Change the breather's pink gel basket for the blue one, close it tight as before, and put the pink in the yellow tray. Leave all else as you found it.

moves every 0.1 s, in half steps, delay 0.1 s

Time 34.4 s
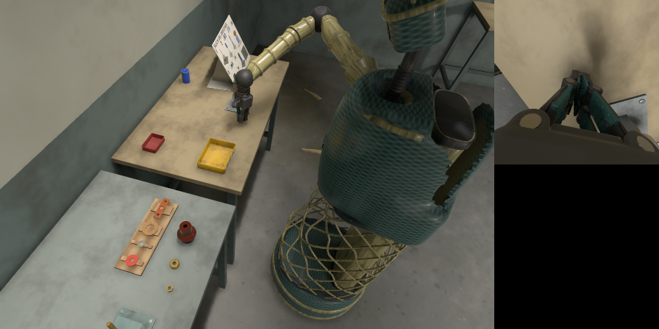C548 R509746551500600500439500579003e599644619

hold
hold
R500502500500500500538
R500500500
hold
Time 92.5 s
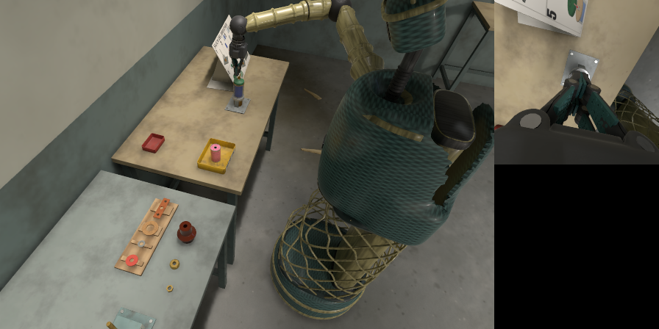C548 R503705598500600500598500480000e623632621

R527498472500470500500
R512498446500470500500
R504500422500470500500
R499498426500470500500
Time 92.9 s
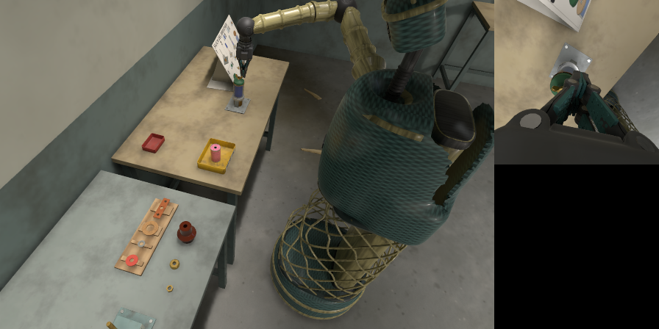C548 R509705591500600500600500502000e624632621

R491498450500470500500e476498497
R469500471498470499500e461498495
R448502484498470499500
R449500499500470500500
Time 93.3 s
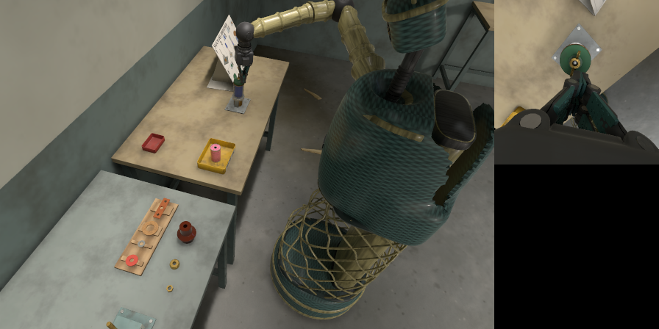C548 R505705581500600500597500524000e616630620

R464498520502472501500
R471498550502472501500
R469500573500470500500
R480502563500470500500
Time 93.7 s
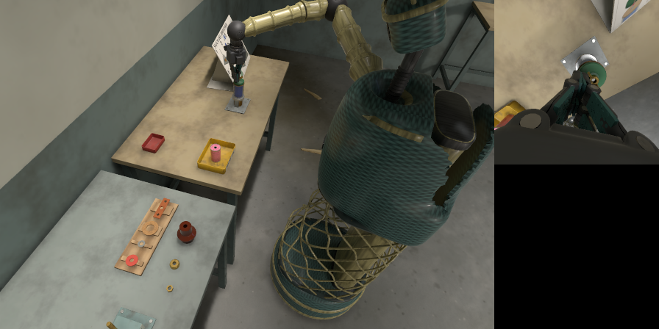C548 R497705588500600500589500545000e611631619

R499500539500470500500
R530496528502470501500
R551498525502472501500
R557500503502472501500
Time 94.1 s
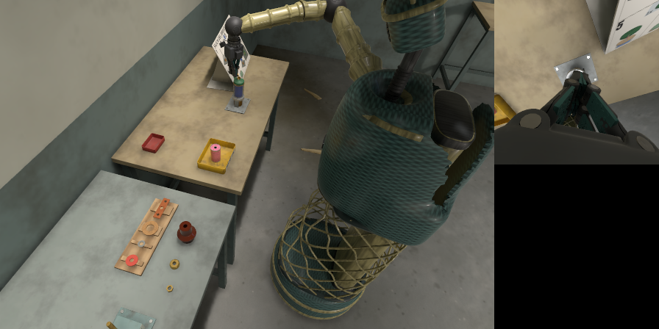C548 R498705596500600500577500564000e618633621

R553500472500470500500
R550500454500470500500e538516507
R544496448500470500500
R518498445499470497500
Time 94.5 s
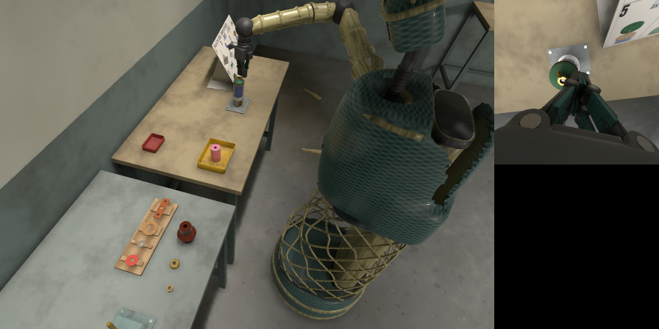C548 R510706591499600500561500579000e627636623

R489500446499470497500
R472500459498470499500
R465498476500470500500
R447498502500472500500
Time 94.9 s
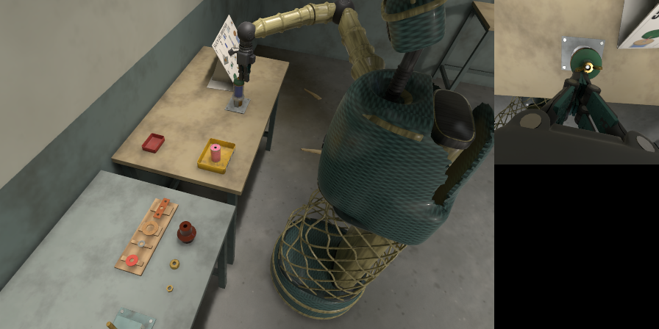C548 R508705582500600500542500591000e620633621

R426500520500470500500
R430502525500470500500
R456500522499470502500e472508496
R486498538501470503500
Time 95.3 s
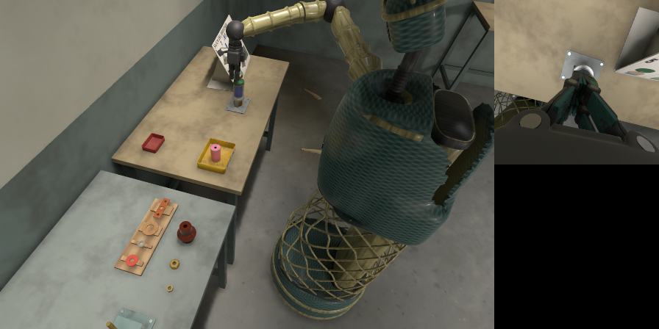C548 R494706586501600500521500598000e609633619

R506498555501472503500
R520500548502472501500
R535502524500470500500
R559500508500470500500
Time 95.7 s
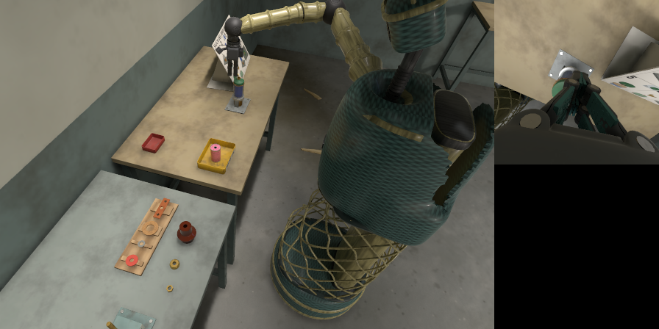C548 R496706595500600500499500600000e615635621

R580498505503470499500
R569498498503470499500
R540500485500472500500
R517500461498472499500
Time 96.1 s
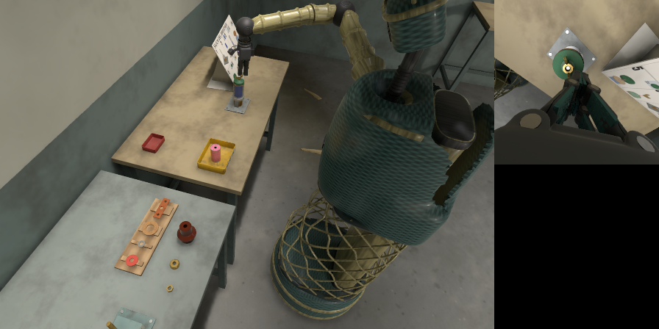C548 R510705595499600500477499597000e628638623

R504498444499470497500
R483496444501470498500
R455498455500470500500e443492493
R440500465500470500500
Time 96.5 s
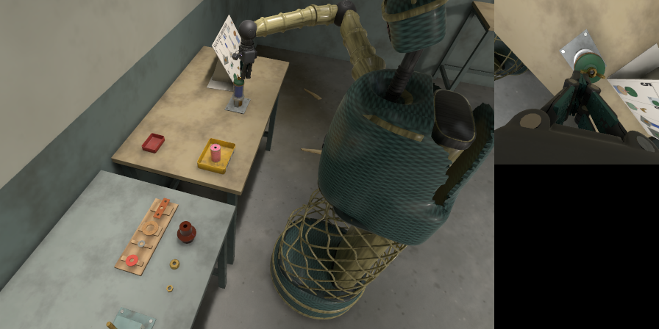C548 R509705586500600500456500590000e622636622

R438502471500470500500
R444498498500470500500
R454498525500470500500
R474500538499470502500
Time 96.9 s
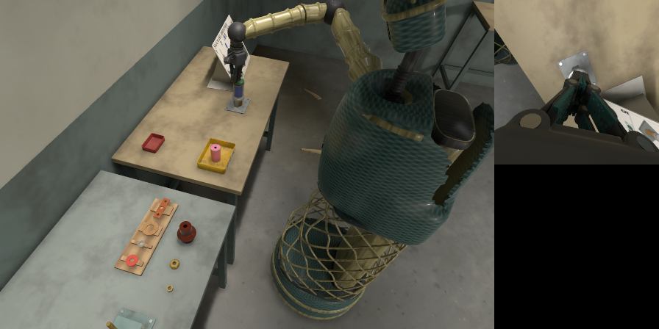C548 R497705583501600500437500578000e610635620

R495502539499470502500
R526500549502472501500
R546498559502472501500
R545498552502470501500
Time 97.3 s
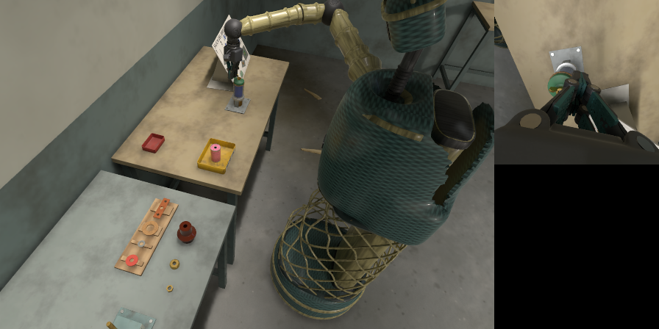C548 R497706592500600500422500562000e616637622

R538500531500470500500
R542500500501470498500
R550500477501470498500e547518508
R538498465500470500500
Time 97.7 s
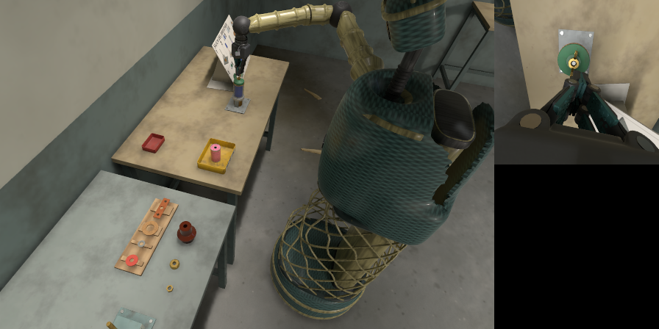C548 R506706597500600500410500543000e626640623

R514500459500472500500
R488500440501472498500
R477500420501470498500
R474496432500470500500
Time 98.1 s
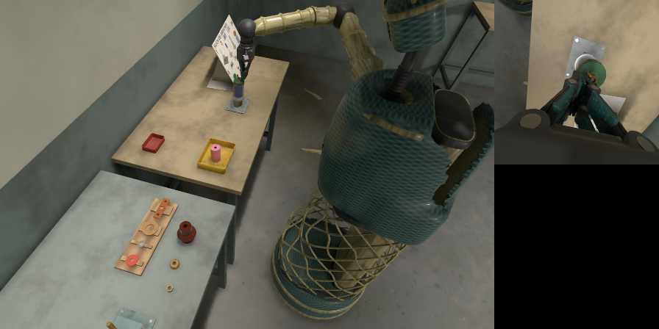C548 R509706587500600500402500522000e622639623

R473496464500470500500
R461500495498470499500
R446502511498470499500
R452500531499470502500
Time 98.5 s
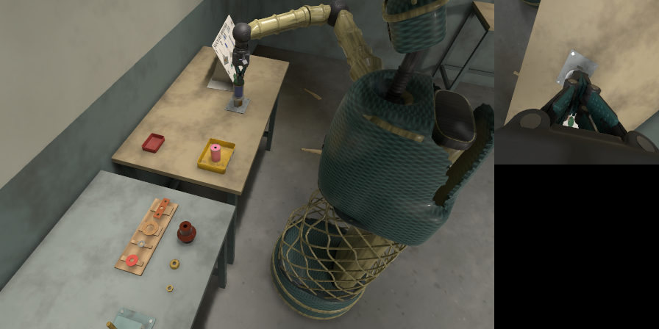C548 R502706581501600500400501500000e613637621

R475498548501472503500
R495492546502478501500
R499486528500480500540
R504476505500466500540
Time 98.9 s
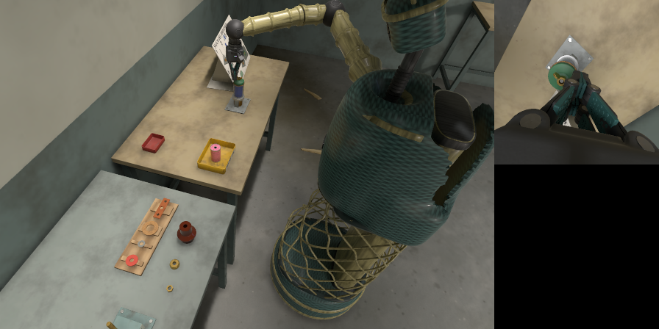C548 R496705589500600500402500480000e613637621

R518470490502450501540e518504504
R533472492502442501532
R537482502500444500500
R522494502498464499500
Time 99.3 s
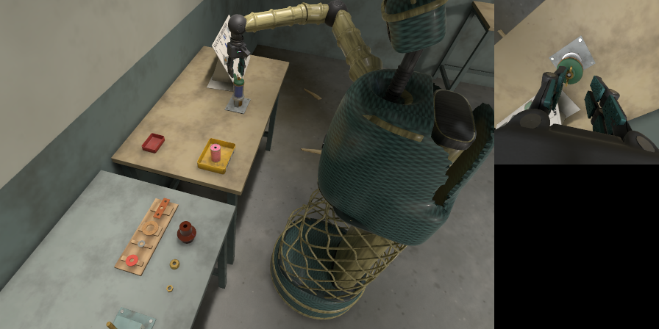C548 R501699589499600500416500446050e619638622

hold
hold
hold
hold
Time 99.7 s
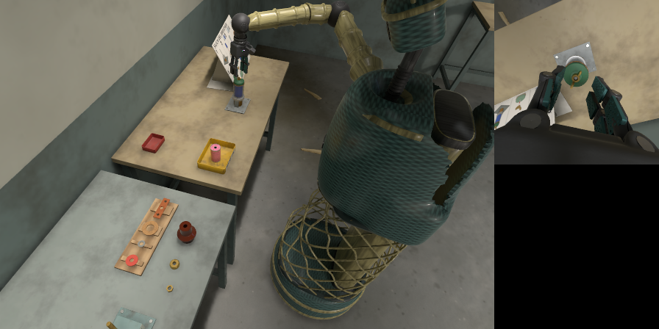C548 R503699589500600499422500438050e619638622

hold
hold
R499500497
R498500496
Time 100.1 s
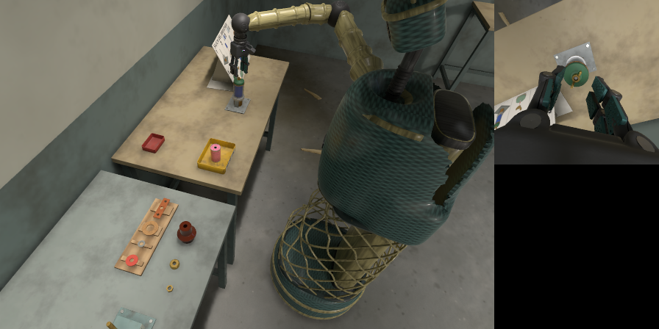C548 R503699589500600499422500438050e619638622

hold
hold
hold
R501500498502504501478
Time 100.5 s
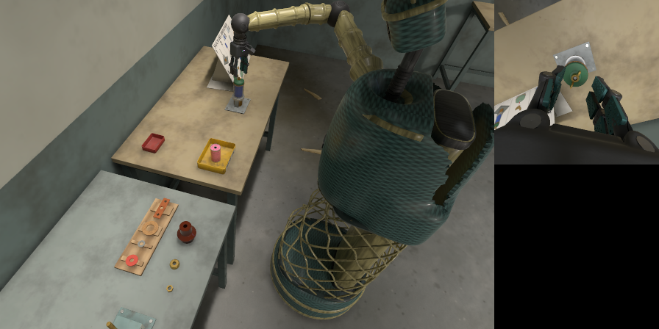C548 R502699589500600499422500438050e619638622

R501504498502508501500
R501508498500516500500
R503510499500524500500
R503514502501526498500
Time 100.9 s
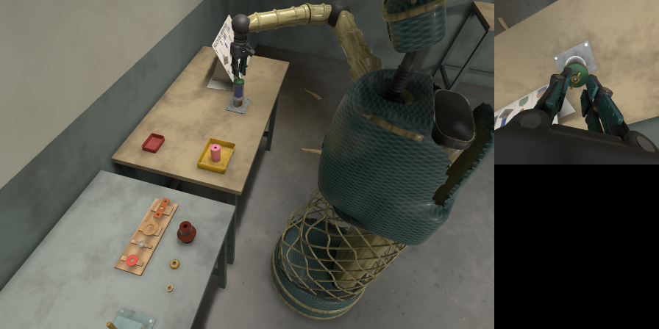C548 R503701589499600500415499448028e619638622

R503516502501522498500
R501518498500512500500
R499518497
R501512498
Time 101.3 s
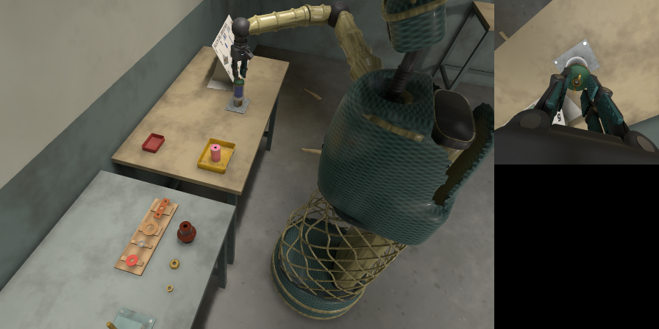C548 R503705589500600500410500457028e619639622

R501504498500500500500
hold
R498498499500500500472
hold
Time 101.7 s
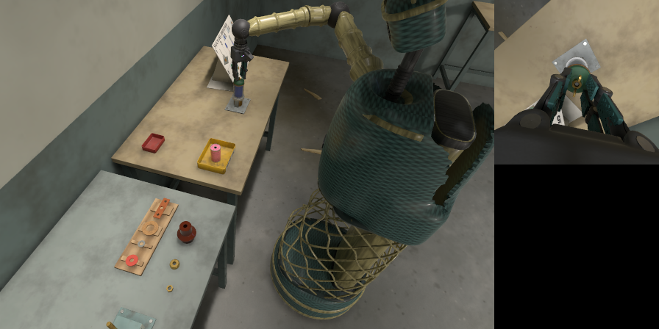C548 R503705589500600500410500457026e619639622

hold
hold
hold
hold
R501500498500542500500
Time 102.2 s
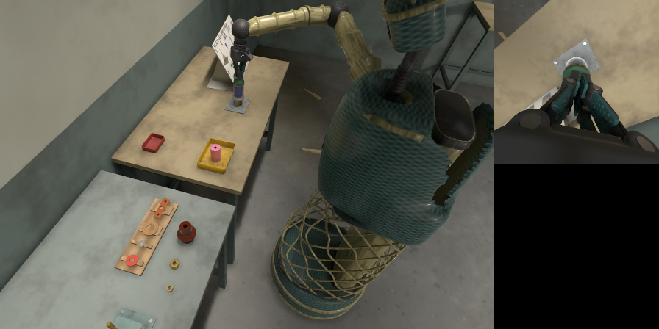C548 R503705589500600500410500457003e619639622

R501500498500584500500e500502500
R501500498500600500500
R501500498500600500500
R501500498500590500500
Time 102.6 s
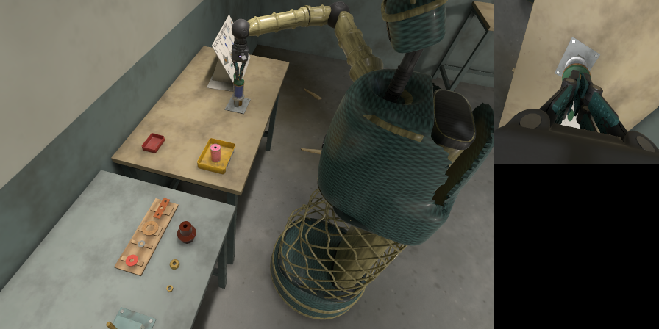C548 R503705589500600500403500523003e619638622

R501498498498578499500
R501498498498572499500
R501498498500570500500
R501498498500570500500
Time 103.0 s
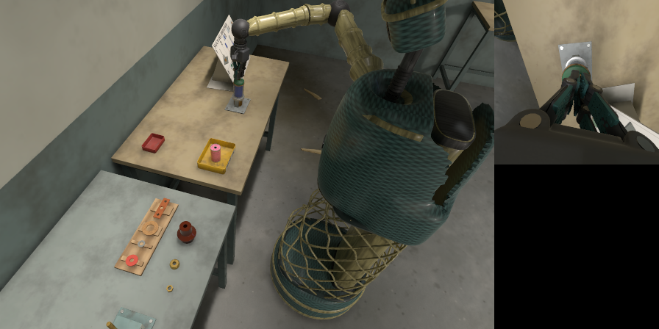C548 R503705589500600500430500571003e619637622

R501498498500568500500e502502501
R501498498500546500500
R501498498500520500500
hold
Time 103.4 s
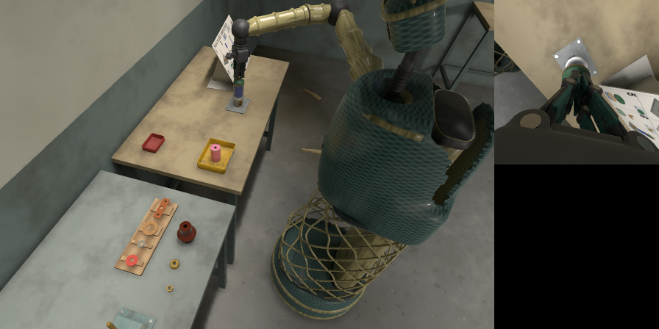C548 R503706589500600500457500590003e619637622

hold
R501498498500528500500
R501498498500556500500
R501498498500568500500
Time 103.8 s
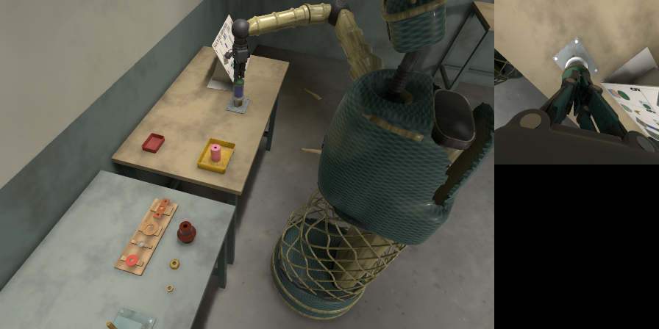C548 R503706589500600500476500597003e619636622

R501498498499572502500
R501498498500572500500
R501498498500566500500
R499498497500542500500
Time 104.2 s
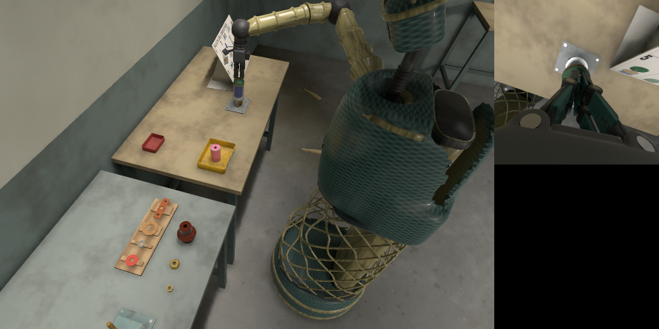C548 R503706589500600500527500596003e619634621

R501498498
R499498497
hold
R499498497500506500500
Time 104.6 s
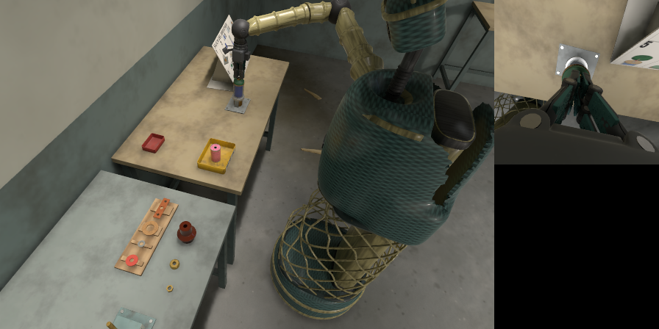C548 R503706589500600500533500594003e619634621

R499498497500526500500
R499498497500546500500e502504501
R499498497500556500500
R499498497499558502500
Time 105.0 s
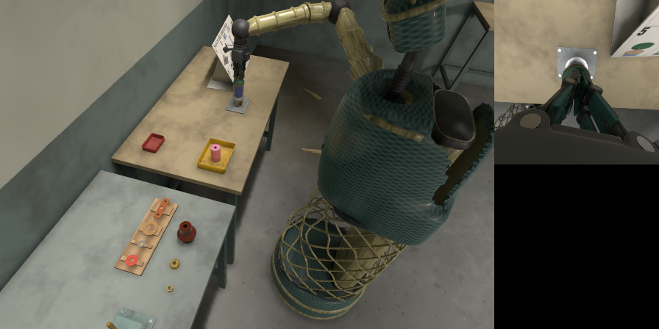C548 R503706589500600500557500582003e619634621

R499498497500560500500
R499498497500556500500
R499498497500536500500
R501498498500516500500
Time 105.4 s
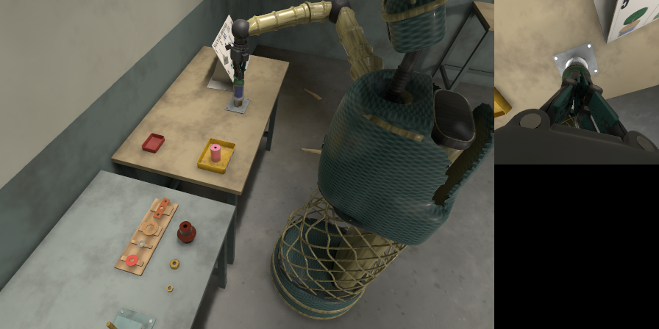C548 R503706589500600500581500558003e619633621

hold
hold
hold
R501498498500504500540
R501496498500504500540
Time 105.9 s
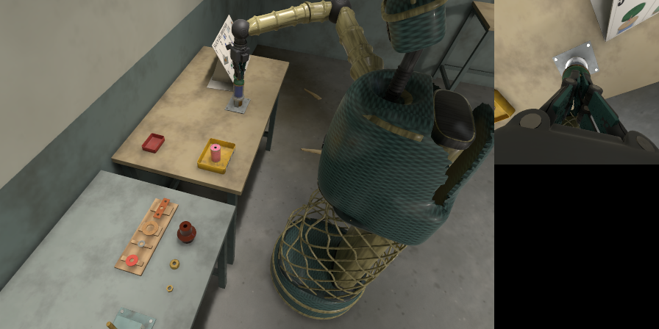C548 R503706589500600500582500557004e619633621

R501496498500504500540
R498496499500502500529
hold
hold
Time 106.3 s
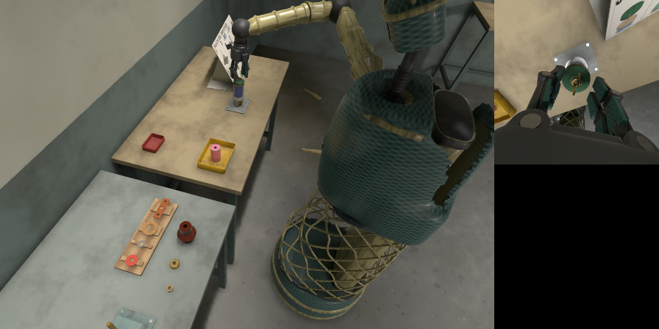C548 R503705589500600500583500556061e619633621

R499500497
hold
R499498497
R501488498
R501474498502498504500
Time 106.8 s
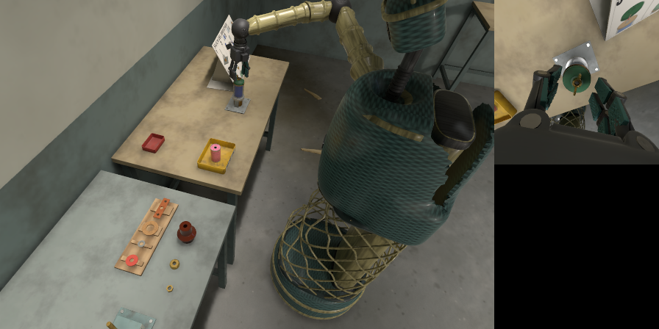C548 R503704589500600500583500556060e619632621

R503454495509496508500
R510436492517494515540
R516426486527490524540
R522428483536486532540e557496503
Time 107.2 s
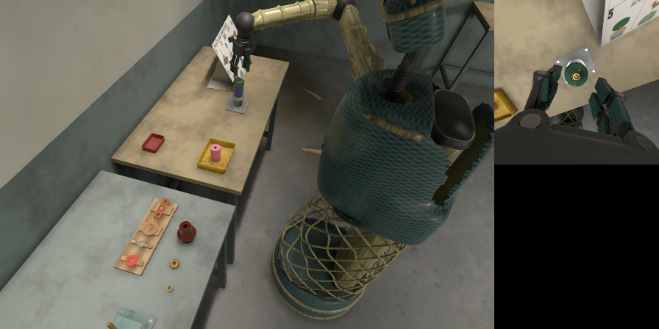C548 R505692588488599512580502560060e626629621

R523436482542484535540
R523448482542486535540
R523456482542486535540
R526462481540484534538
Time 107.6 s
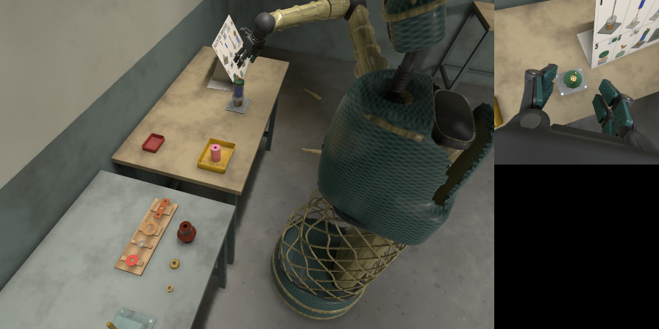C548 R511679584457581540571503571107e638630622

R525466483536486532500
R519470484531488529500
R512480489522492521500
R507488493514496511500
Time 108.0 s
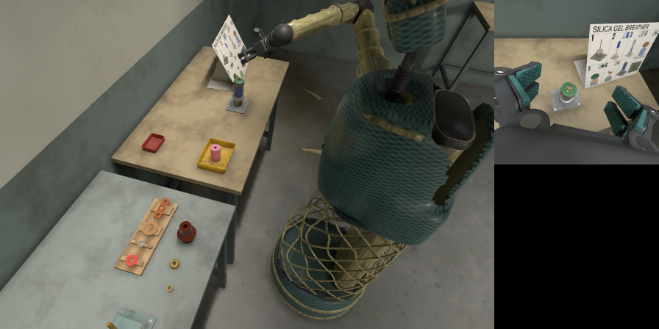C548 R514674581441563550565501576112e647635622

R502496497507498504500
hold
R500500500
hold
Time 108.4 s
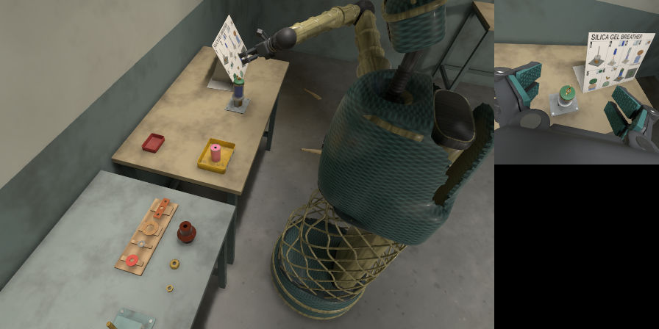C548 R515673581439560551564500577112e648636623

hold
R499500497
hold
hold
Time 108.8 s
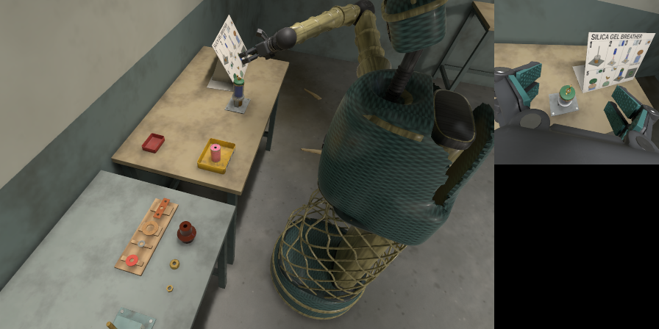C548 R515673581439560551564500577112e648635622

hold
hold
hold
hold
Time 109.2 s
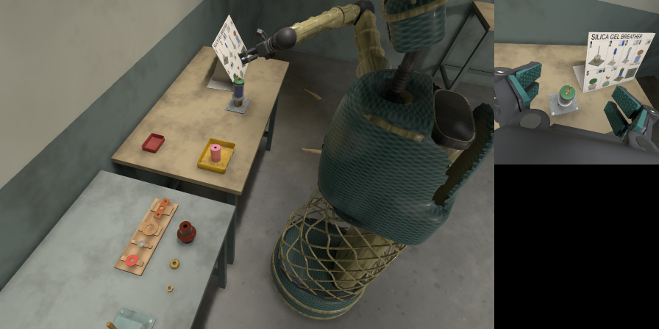C548 R515673581439560551564500577112e648635622

done
